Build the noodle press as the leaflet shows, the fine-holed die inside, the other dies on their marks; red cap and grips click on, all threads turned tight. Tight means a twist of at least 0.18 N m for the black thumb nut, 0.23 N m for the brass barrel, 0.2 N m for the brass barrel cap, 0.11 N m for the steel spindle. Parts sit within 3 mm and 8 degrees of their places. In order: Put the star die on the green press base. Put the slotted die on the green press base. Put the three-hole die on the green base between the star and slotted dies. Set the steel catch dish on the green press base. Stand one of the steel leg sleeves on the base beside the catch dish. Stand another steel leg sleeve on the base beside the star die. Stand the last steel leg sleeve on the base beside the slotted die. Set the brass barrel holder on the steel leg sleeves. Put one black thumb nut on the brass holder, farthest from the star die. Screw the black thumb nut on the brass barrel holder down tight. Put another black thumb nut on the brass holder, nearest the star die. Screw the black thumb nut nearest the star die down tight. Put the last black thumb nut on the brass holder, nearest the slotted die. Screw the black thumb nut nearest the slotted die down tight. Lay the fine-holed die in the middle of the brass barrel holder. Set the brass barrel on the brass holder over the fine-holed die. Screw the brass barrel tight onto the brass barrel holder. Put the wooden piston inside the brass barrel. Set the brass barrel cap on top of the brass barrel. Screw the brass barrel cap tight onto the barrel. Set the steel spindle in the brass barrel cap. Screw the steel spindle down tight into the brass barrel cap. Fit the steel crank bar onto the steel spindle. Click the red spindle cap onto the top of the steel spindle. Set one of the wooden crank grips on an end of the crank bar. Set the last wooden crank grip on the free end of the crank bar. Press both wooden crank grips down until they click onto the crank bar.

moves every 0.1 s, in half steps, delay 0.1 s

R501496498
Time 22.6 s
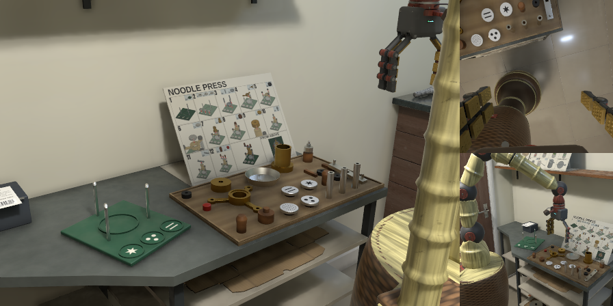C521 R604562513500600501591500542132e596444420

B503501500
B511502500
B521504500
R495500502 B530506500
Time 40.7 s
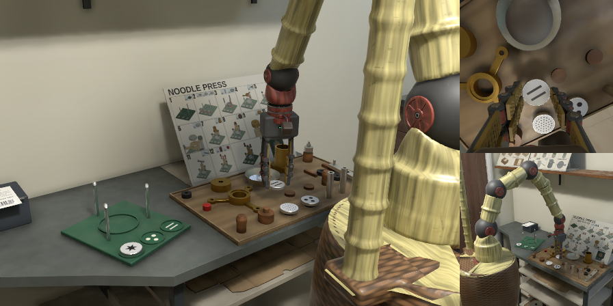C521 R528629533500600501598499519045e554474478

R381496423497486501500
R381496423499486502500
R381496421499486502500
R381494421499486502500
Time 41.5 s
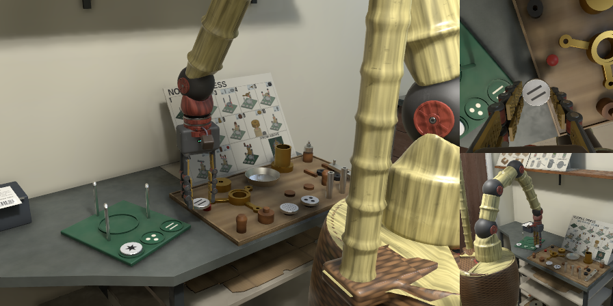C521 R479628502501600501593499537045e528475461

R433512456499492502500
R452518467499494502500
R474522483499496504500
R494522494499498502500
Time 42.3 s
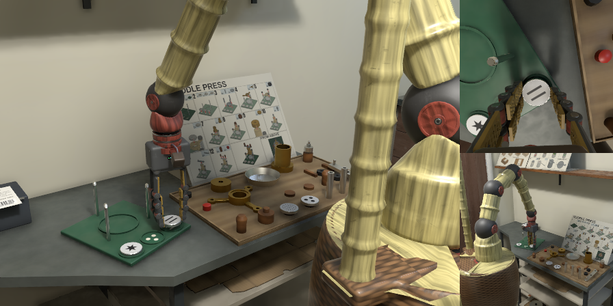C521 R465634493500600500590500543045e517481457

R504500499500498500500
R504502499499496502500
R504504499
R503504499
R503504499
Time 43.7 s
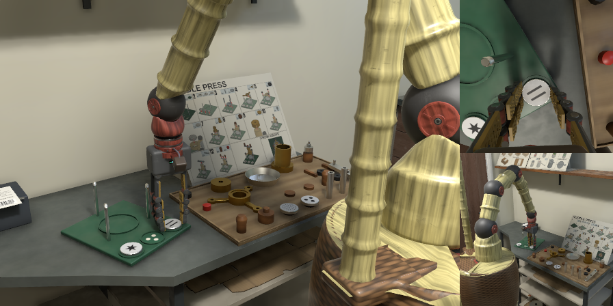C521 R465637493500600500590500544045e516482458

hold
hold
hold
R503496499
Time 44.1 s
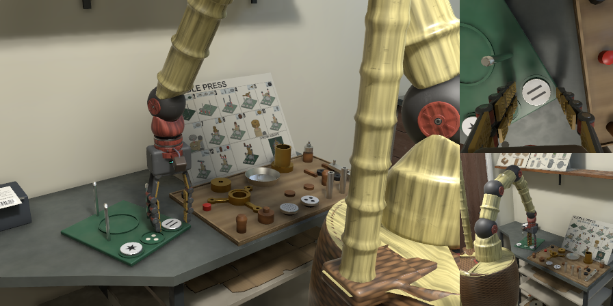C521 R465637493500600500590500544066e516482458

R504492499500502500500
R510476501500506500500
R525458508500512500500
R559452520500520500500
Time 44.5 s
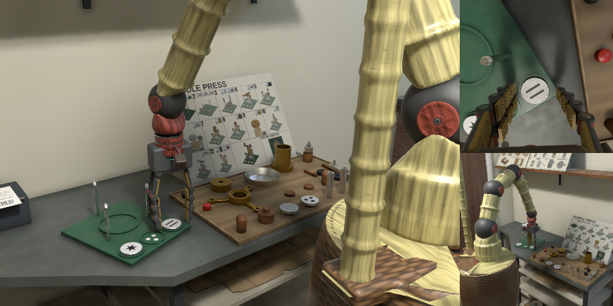C521 R466634494500600500591500542066e517481457

R596458533500528500500
R620468544500532500500
R627476548500534500500
R630482547501536498500
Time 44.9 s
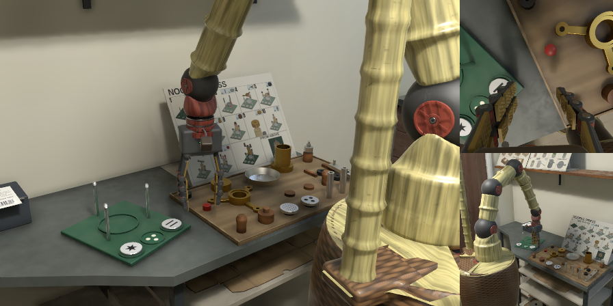C521 R486627501499600500597501523066e529473459

R630484547501536498500
R632484548501536498500
R632482548501534498500
R632482548501534498500
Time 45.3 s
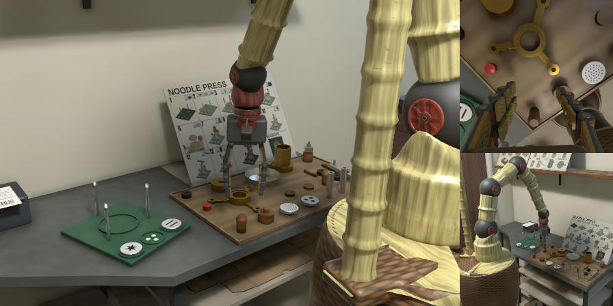C521 R512624511499600500600501498066e544468463

R630484547501534498500
R622486546501534498500
R612488543501530498500
R596490535501526496500
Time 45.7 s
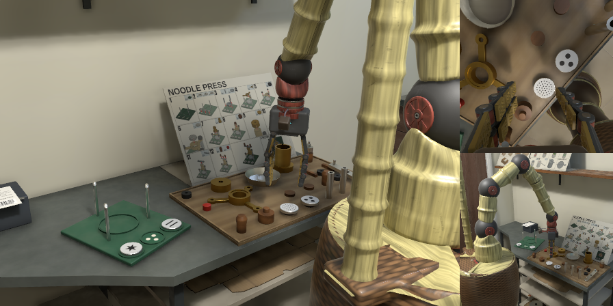C521 R538621520498600500597502474066e558465466

R578494527501520496500
R553504518501514498500
R531510513501508498500
R515508505
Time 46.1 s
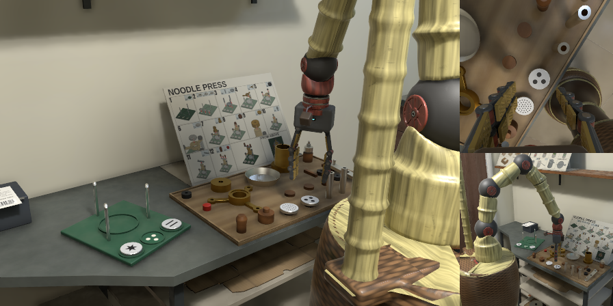C521 R552622525498600500592502462066e567465469

hold
hold
hold
R501498498
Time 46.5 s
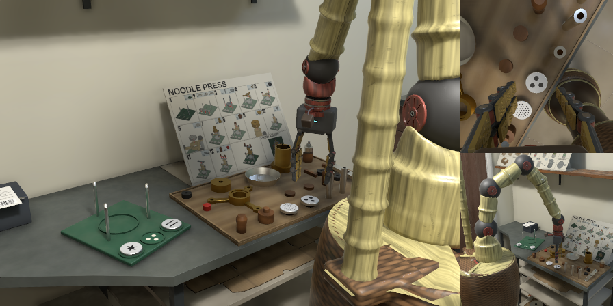C521 R553622526499600501592501461066e567466470

hold
R500500500
hold
hold
hold
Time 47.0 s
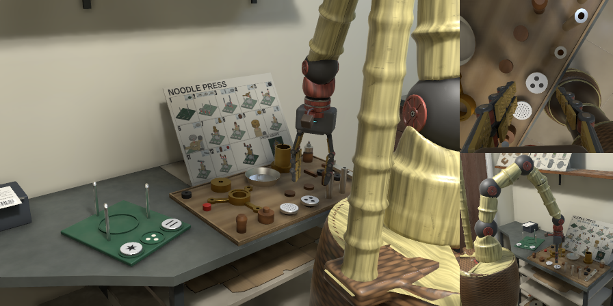C521 R553623526500600501592501461066e567466470

R501520496
R501544496
R501556496
R502548501
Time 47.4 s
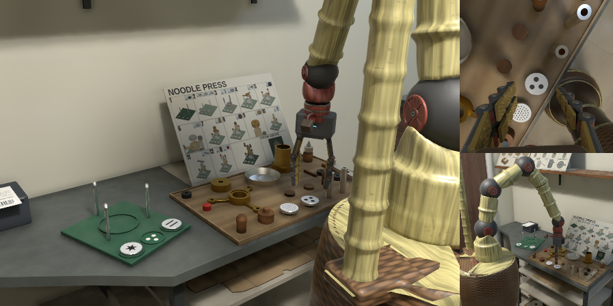C521 R553627526500600501592501461066e566469473

R503536499
R501524496
R501510498
hold
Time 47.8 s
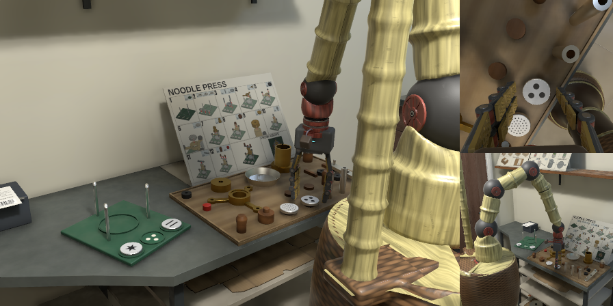C521 R553636526500600501592501461066e565474478

hold
R501496498500502500500
hold
hold
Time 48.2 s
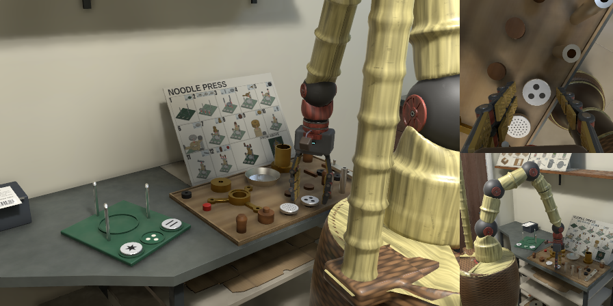C521 R553636526500600501592501460066e565475479

hold
hold
R503498499500500500460
R503498499500500500460
R501498498500500500460
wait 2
R501496498500500500460
R503496499500500500460
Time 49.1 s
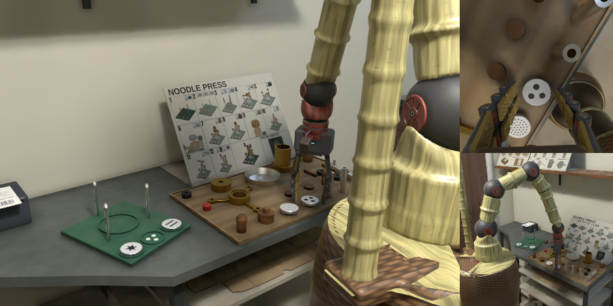C521 R553637526500600501592500460057e565475479

R503496499500500500460
R501498498500500500490
R501498498500500500490
R501498498500500500490
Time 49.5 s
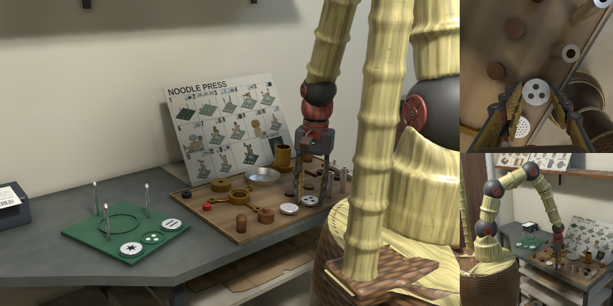C521 R553636526500600500592500460045e565475479

hold
hold
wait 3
R501470498500498500500
R497442497
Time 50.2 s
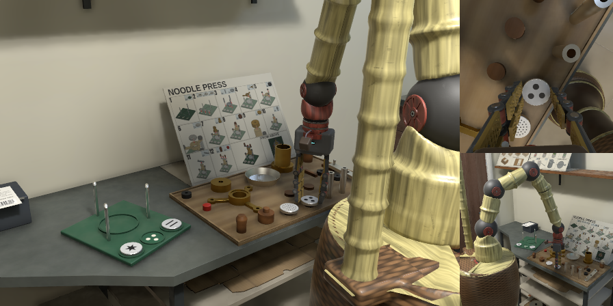C521 R553636526500600500592500461045e565475479

R476428490502496501500
R450440472500494500500
R415460458500490500500
R387480446498488499500
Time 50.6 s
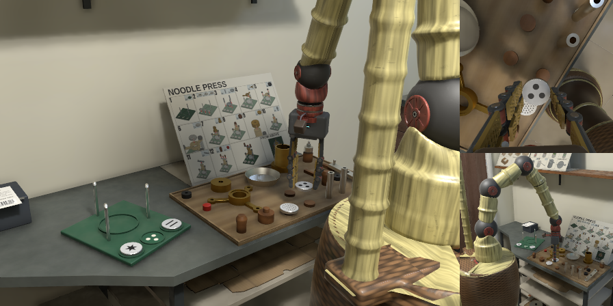C521 R546624523500600501593501464045e564467470

R375496440497488501500
R375502440499488502500
R377506439499488502500
R378506437499488502500
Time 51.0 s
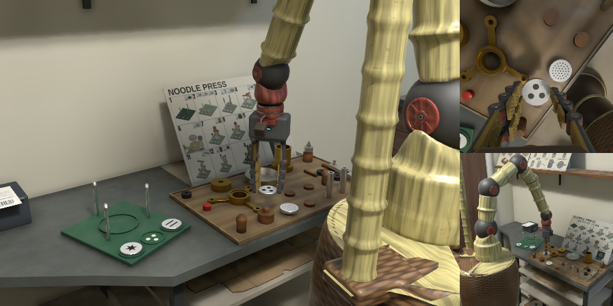C521 R520623511501600501596499472045e551466463

R375506438499490504500
R375506438499490504500
R377506439499488504500
R377506439499488502500
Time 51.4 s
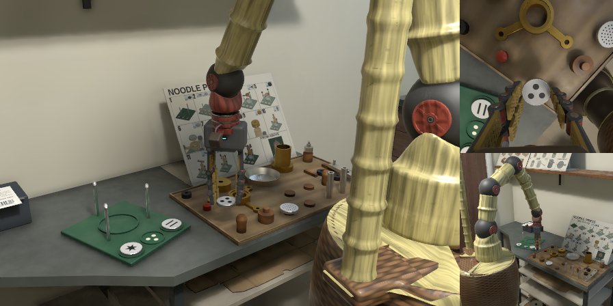C521 R494625498501600501598499480045e537468457

R379508441499490502500
R382508442497490501500
R395510449497490503500
R411512457499492504500
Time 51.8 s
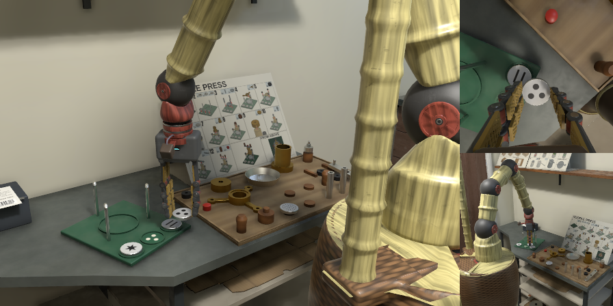C521 R470627486502600501599499487045e523473452

R433518468499494504500
R452522475499494502500
R475524487
R493524495
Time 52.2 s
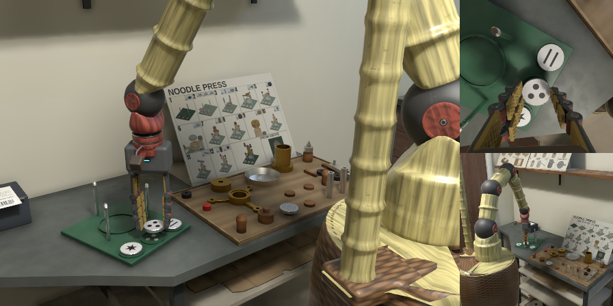C521 R456632480501600500600499492045e514479449

hold
R504504499
hold
hold
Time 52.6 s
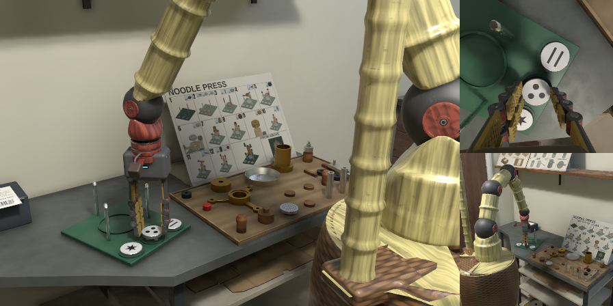C521 R456634480500600500600500492045e512481449

hold
R502496501
R504494501
hold
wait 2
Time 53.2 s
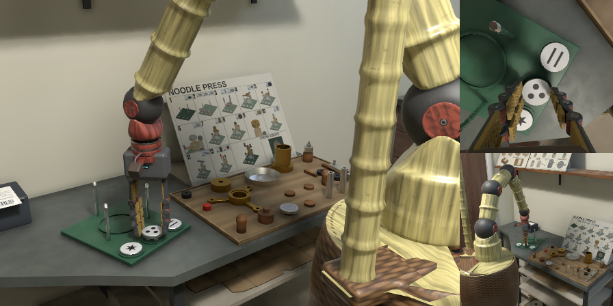C521 R456634480500600500600500492045e512481449

R501500496
R501504496
R503506497
R503506499501500503500
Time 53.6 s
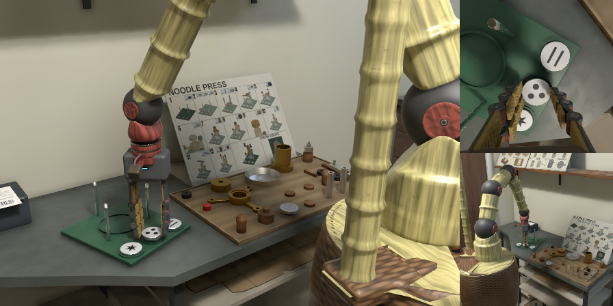C521 R456635480500600500600500492045e511482449

R503504499
R503504499
hold
hold
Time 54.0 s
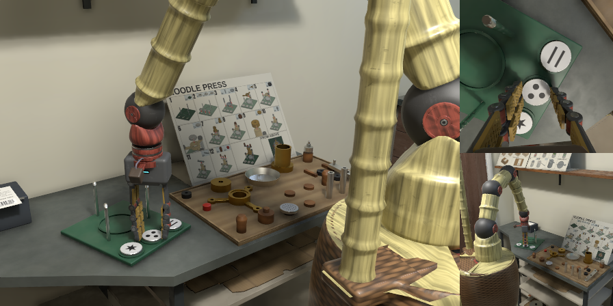C521 R456637479499600501600501492045e511483450

hold
R503498499500500500540
R503498499500500500540
R503498499500500500540
R503498499500500500540
R503496499500500500540
R502496501500500500540
